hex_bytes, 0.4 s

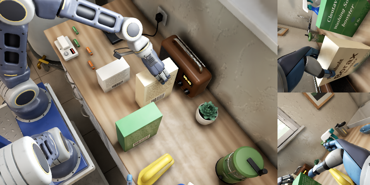R 47 721 74, 37 -9 93, 93 10 -36, 81, tips 13 -10 103, 18 89 104, 3 90 105, -11 90 102. L 98 770 470, 33 92 22, -55 -1 84, 57, tips 13 -7 105, 17 -80 107, 3 -74 105, -11 -75 102. Camera 964, 3 89 45, 100 -4 0

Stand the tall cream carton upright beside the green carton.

8008008008008008000008008008008008008008008008008008008007D07FA7A08008008007918008008008047F48008008008007FF7DE800
